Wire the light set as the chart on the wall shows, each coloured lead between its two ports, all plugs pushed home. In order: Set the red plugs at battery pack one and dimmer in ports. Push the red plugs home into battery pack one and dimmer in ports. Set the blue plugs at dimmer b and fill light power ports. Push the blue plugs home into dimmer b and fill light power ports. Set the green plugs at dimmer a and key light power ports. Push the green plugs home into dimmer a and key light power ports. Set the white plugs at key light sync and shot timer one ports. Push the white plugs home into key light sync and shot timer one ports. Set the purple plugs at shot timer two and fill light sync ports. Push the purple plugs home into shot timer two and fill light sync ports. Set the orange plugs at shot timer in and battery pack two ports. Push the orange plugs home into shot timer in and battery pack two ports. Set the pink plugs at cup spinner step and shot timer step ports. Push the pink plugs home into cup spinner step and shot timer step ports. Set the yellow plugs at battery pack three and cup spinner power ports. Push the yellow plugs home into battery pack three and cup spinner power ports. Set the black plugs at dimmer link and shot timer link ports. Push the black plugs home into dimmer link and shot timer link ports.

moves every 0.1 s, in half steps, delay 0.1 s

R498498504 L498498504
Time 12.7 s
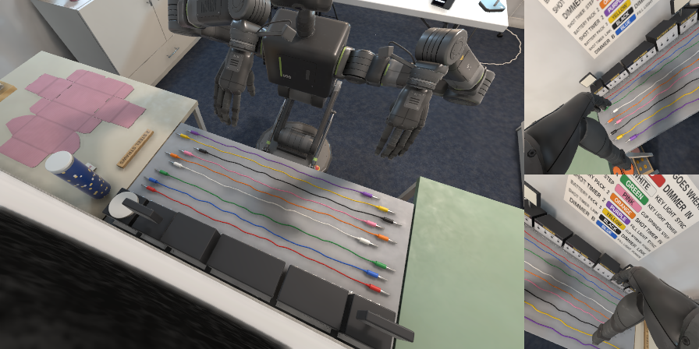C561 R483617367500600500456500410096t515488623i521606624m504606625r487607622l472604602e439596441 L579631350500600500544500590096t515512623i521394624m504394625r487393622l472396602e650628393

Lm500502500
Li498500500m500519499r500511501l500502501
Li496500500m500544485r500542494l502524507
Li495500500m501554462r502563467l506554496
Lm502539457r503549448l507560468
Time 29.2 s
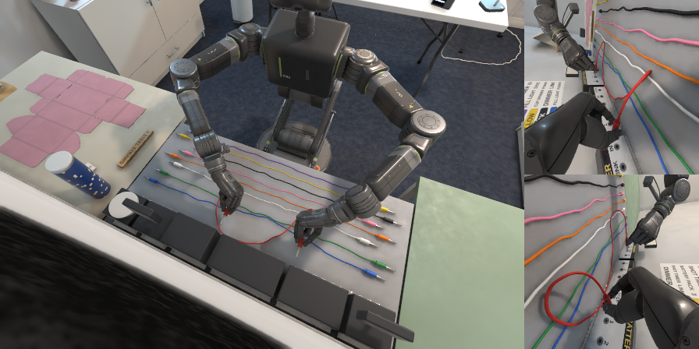C561 R465684320473574439591499458002t515536625i515559626m506545563r489543556l478542551e428640430 L524685293472574439591500458002t516465624i516440625m507456564r490458557l479459552e614642364

R489506499499498502500m500499502l500499501 L504506493497500501500
R481512497497496501500 L508512484495502502500
R479516496497496501500 L509514482495504502500
R480514499497496501500 L508512484495504502500
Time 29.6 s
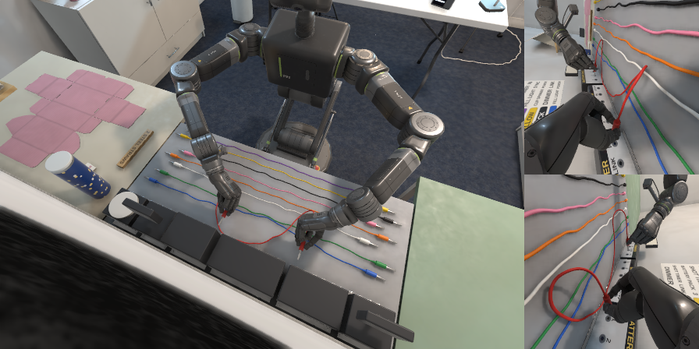C561 R462687319473573438592500460001t515536625i515560626m506544565r490542557l478541552e428643430 L525687290470572438590500457002t516465624i516440625m507456565r490458558l479459552e613645364

R487508500 L505508491495502502500
R491504500 L503502495
R495500497 L500498496
R496498495 L496498494
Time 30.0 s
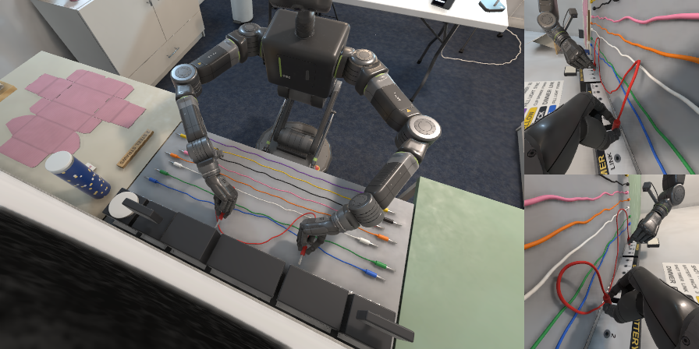C561 R460689318474573437592499461001t515536625i515560626m506544565r490542557l478541552e428646430 L526688288469571436590500456002t516465624i516440625m507456565r490458558l479459552e613647363

R496498494 L493498492
R496498491 L491498491e480498495
R494498490 L494496490e480498495
R494496490 L494494490e480502495
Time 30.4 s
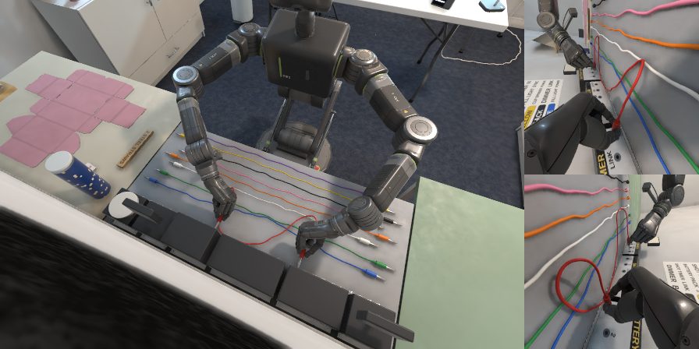C561 R459689316474573437592499461001t515536625i515560626m506544565r490542557l478541552e429647429 L525689285469571436590500456002t516465624i516440625m507456565r490458558l479459552e610647362

R496496491 L493496492e479504494
R495496493 L495498493e480504495
R495496497 L496498495e486502497
R499498502
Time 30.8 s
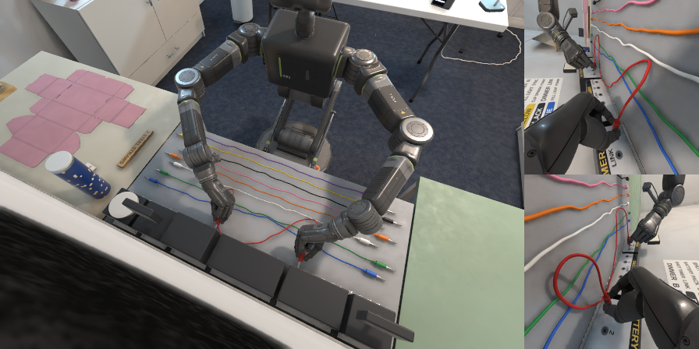C561 R458689314474573437592499461001t515536625i515560626m506544565r490542557l478541552e431647427 L524689283469571437590500456002t516465624i516440625m507456565r490458558l479459552e607647362

hold
R501496503500498500500
L501496503
hold
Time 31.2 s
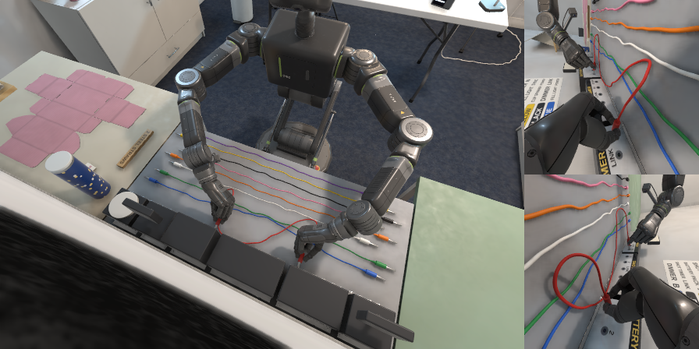C561 R458689313474573437592500462001t515536625i515560626m506544565r490542557l478541552e431648427 L524689283469571436590500456002t516465624i516440625m507456565r490458558l479459552e607647361

Rt501509497i502490497r500500501 Lt500492498i501508498l500500501
R497498501t501512496i502487496m500501499r500501500 L498496499t500489497i501511497m500500499r499500499l500501500
R496498495t501513496i502486495r500501499l500501499 L496496495i502511496l500500499
R495498493m500501498 L494496495t501489497i502511496m500499499
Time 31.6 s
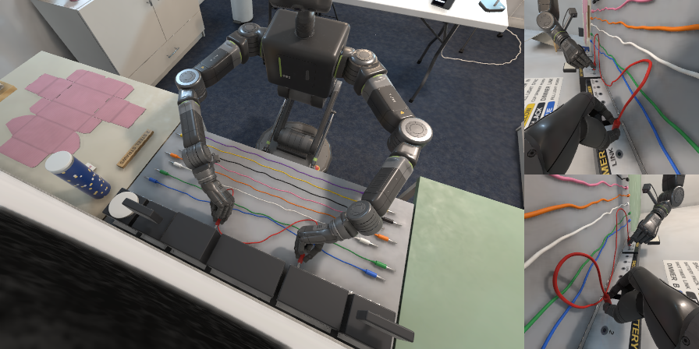C561 R458689313474573437592500462001t515536625i516559626m506545564r490543557l478541552e432648426 L523689282469571436590500456001t515464624i516441625m507456564r490458557l478459552e606647361

R495498493r500500499 L495496493m500499499r500499499
R493498492t500516494i502485494r500500499 L494498490t501486495i502513495
R491498491t500518493i503483493 L492498489t500483494i502515494
R491498491t500521492i504480492 Lt500481493i503518493
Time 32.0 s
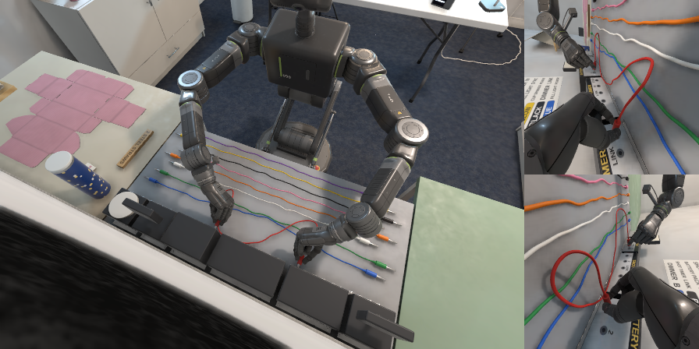C561 R457689312475574437593499462001t517536624i516559625m506545563r490543556l478542551e434649425 L523688281469571437590500456001t516464624i516441625m507455563r490457556l478459551e603648361

Rt499523491i504478491 Lt501479492i504520492
Rt499525489i503476489 L498498499t501477490i504522490
Rt500526489i502474488 Lt501476490i503524489
hold
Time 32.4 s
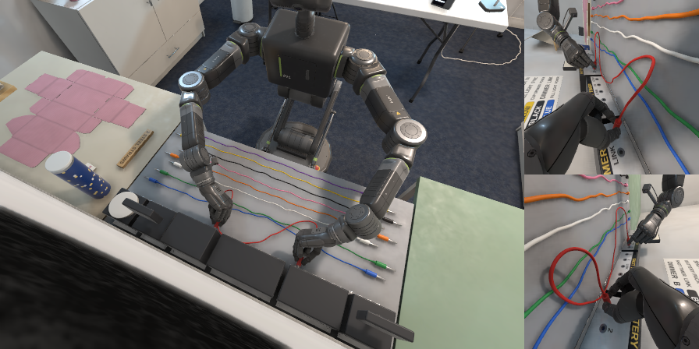C561 R457689311475573437592499462000t517537624i518559626m506545563r490543556l478542551e434649425 L522688280469571436590500456000t517463624i518441625m507455563r490457556l478459551e602648360

hold
Rt501522492i504478491 Lt501480492i502521491
R499496502t501509497i502490497 L499496502t500491497i501509497
Rt501500500i501500500 Lt501500500i501500500
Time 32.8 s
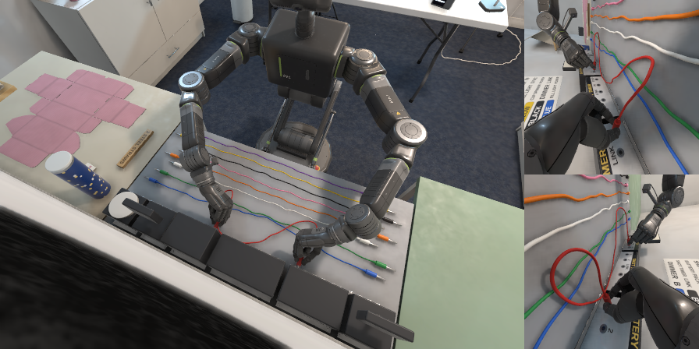C561 R457689311475573437592499462001t516536624i516559626m506545563r490543556l478542551e434649425 L522689280469571437590500456000t516463624i516441625m507455563r490457556l478459551e603648360

R500496504t500499500i500501500 L501496503t500501500i501499500
R501498507t500499500i500502500 L502496505t500501500i501498500
R503498508500502500500t500499500i500502500 L502496510501498498500t500502500i501498500
R506498514t500496500i500504500 L505498516504498497500t500502500i500498500
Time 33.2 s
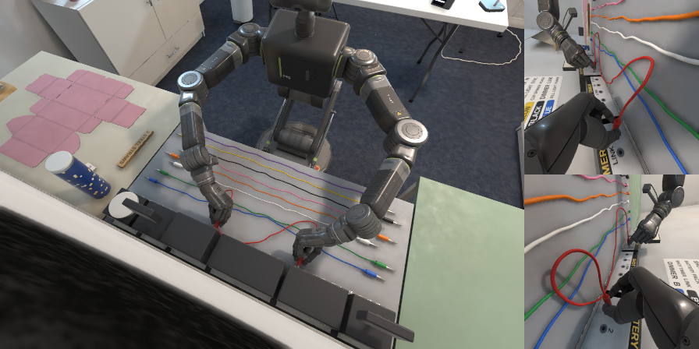C561 R457689311474573437592500461005t516534625i516562626m506545563r490543556l478542551e433648425 L523689281470571437590500456005t516466624i517438625m507455563r490457556l478459551e604647361

R509498522501504498500e488486510 L509498522505498498500t500502500
R510500525503506499500t500497499i499501499m500500501r500500501 L509500527505498498500t500503500i499500500m500501503r500501502l500501501
R511500523m500501504r500500503l500500503 L507500526505496498500t499502500i499500500m500501507r500500504l500501504
R505502516m500499507r500499504l501498505 L505502516t499502500m500502507r500501504l500501503
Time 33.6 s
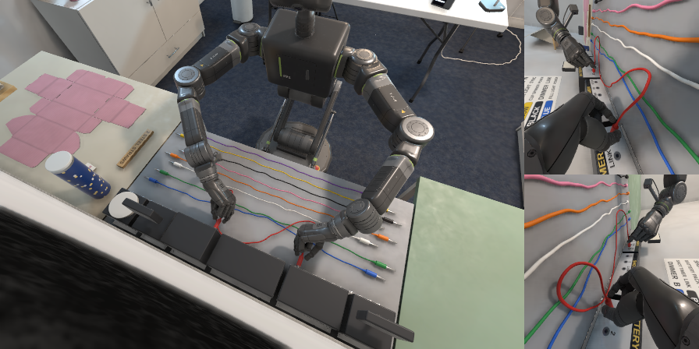C561 R459689316473574439591500459009t516530624i515564625m506545564r490543557l478542552e430645428 L525689286472574439591500458007t516469624i516437625m507456566r490458558l478459553e608646362

R501500507500502500500t499500500m500498508r500496505l501497504 Lm500502504l501501505
Rm500499505r500497504l501498504 Lm499501503r500503504l501501504
Rr500498503l501499504 Li499499500r500502504l501501504
Rm500500502r500500502l500500503 Lm500500502l500500502
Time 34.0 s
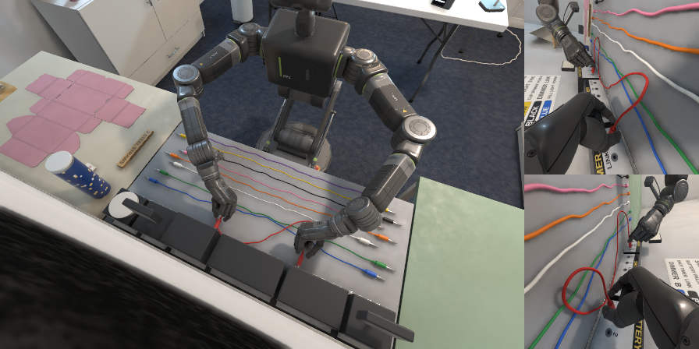C561 R459690316472574439591500458009t515530624i515564625m507544571r490539563l479539558e430645429 L525690286472574439591500459008t515470624i516437625m506458572r490460563l479461558e609646362

Rr500500502l500500502 Lm500499502r500500502l500500501
R500496504m500500502 Lr500500502
Rr500501501
Rr500501501 Lm500499501
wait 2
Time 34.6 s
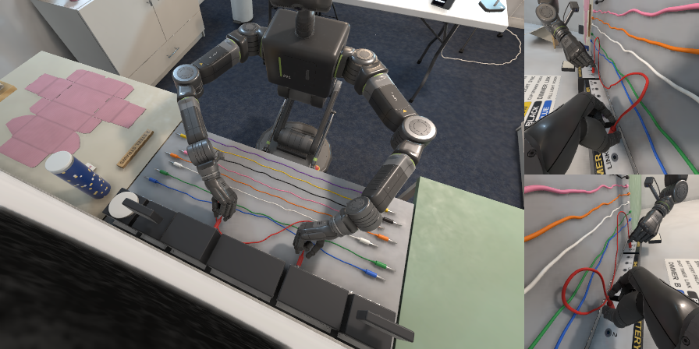C561 R459689316472574439591500458009t515530624i515564625m507544574r490540566l478539560e429645429 L525690286472574439591500459009t515470624i515436625m506456574r490460566l478461559e609646362

R499496502t500504500i500497500 Lt500495500i501505500
L499496502
R500498500i500496500 L497496501i501505500
R498498499t500503500i500496500 L497496501t499496500i500505500
Rt500503500i501496500 L498498499t499496500i500505500
